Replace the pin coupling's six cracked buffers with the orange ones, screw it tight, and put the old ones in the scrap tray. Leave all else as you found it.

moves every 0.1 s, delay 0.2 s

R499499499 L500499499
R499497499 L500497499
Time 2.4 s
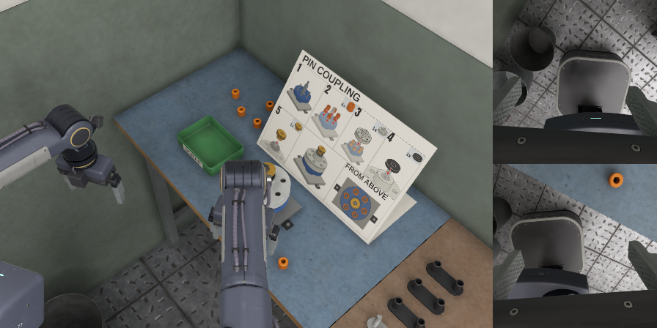C553 R496740379500600500595500469110e497680301 L412745413500600500595500469110e358680356

R500491499e500491501 L499491499e500491500
R500483499e500482501 L499483499e500482500
R499476499e500478500 L500476499e500478500
R499473499e500479501 L500473499e500479500
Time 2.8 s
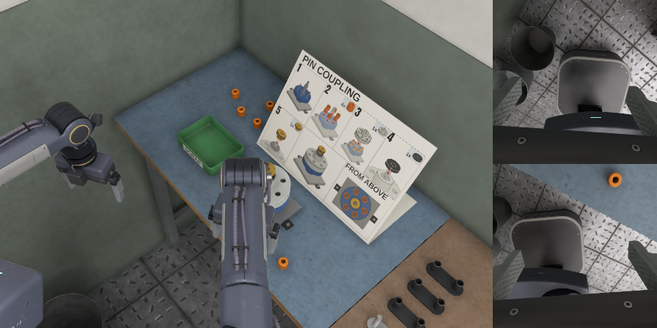C553 R496736379500600500595500469110e497676301 L412741413500600500595500469110e358676356

R500475499e500479501 L500475499e500479500
R500479499e500479501 L499479499e500479500
R499479499e500479501 L499479499e500479500
R499479499e500479501 L499479499e500479500
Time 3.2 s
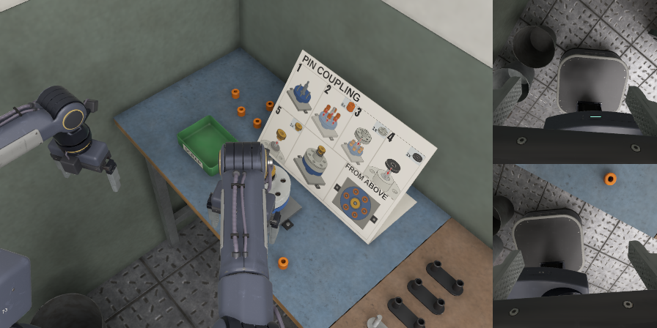C553 R496727379500600500595500469110e497669301 L412731413500600500595500469110e358669356

R500480499e500479500 L500480499e500479501
R500486499e500480500 L500486499e501480501
hold
hold
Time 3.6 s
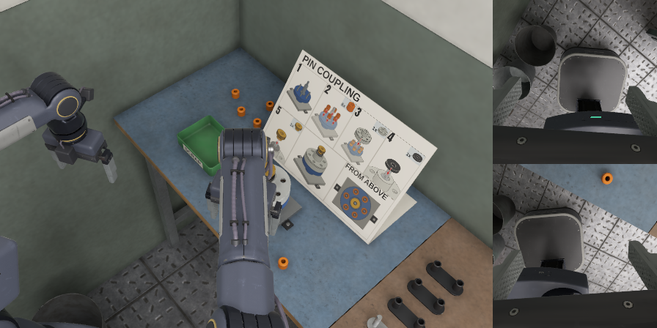C553 R496718379500600500595500469110e497658301 L412722413500600500595500469110e359658356

hold
hold
hold
B501500499
B504500492
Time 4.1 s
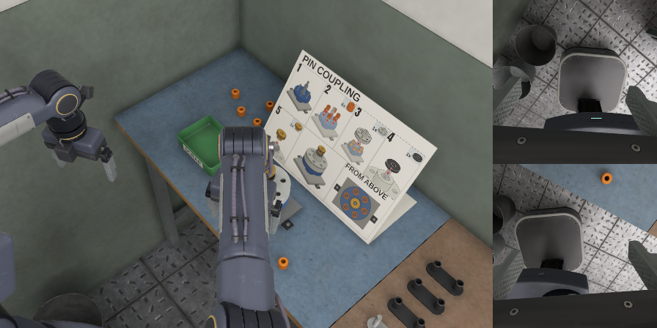C553 R496718379500600500595500469110e497657301 L412722413500600500595500469110e359657356

B511500481
B518500468
B525500456
B531500446
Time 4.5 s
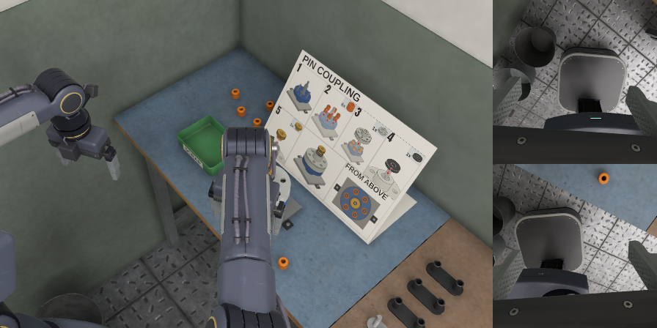C553 R499718378500600500594500467110e498657301 L416722414500600500594500467110e361657360

B536500436
B539500430
B542499425
B542499425
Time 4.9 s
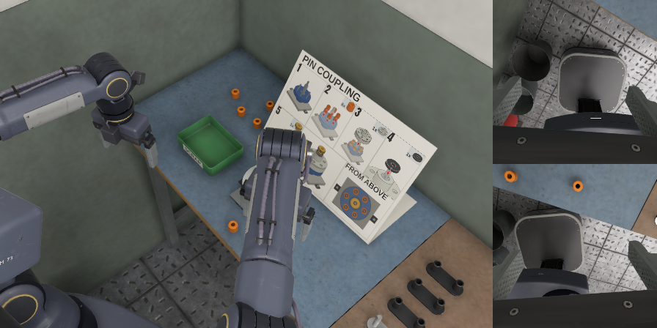C553 R514718377500600500588500453110e501657300 L438722425500600500588500453110e375657380

B543499423
B542499425
B538499432
B534500439
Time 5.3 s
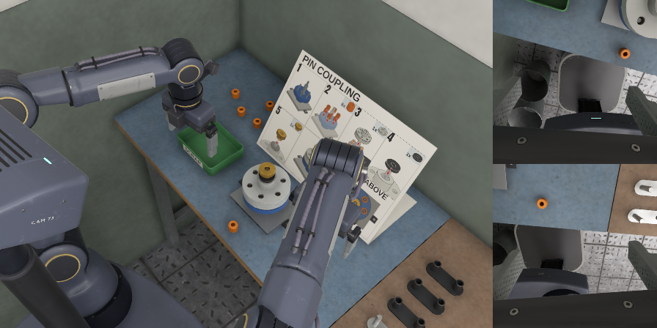C553 R535718370500600500575500434110e505657298 L472722434500600500575500434110e400657404

B529500449
B523500459
B516500471
B509500483
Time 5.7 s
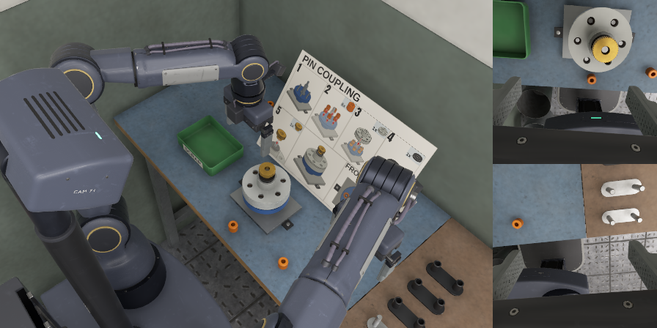C553 R551718361500600500562500421110e508657295 L501722436500600500562500421110e424657419

hold
hold
hold
hold
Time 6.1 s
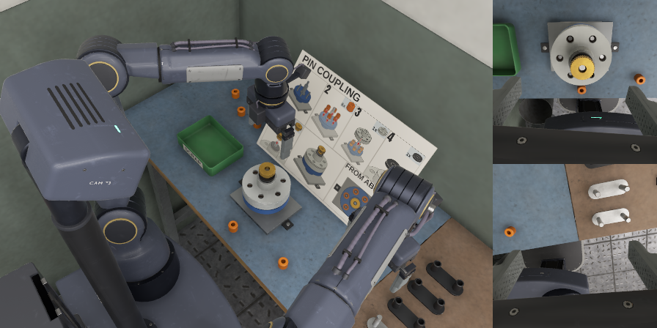C553 R556718357500600500557500418110e509657294 L510722435500600500557500418110e433657423

hold
hold
hold
R493499489 L499504498500515500460
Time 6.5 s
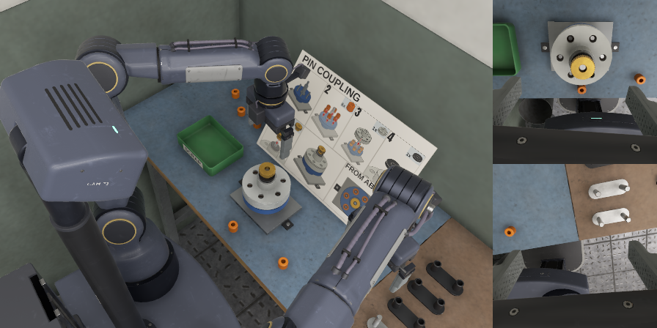C553 R556718357500600500557500418110e509657294 L510722435500600500557500418110e433657423

R488499479 L499508498500531500460
R486499476 L499509497500541500460
R488500480 L499508497500545500500
R492500487 L499508498500549500500
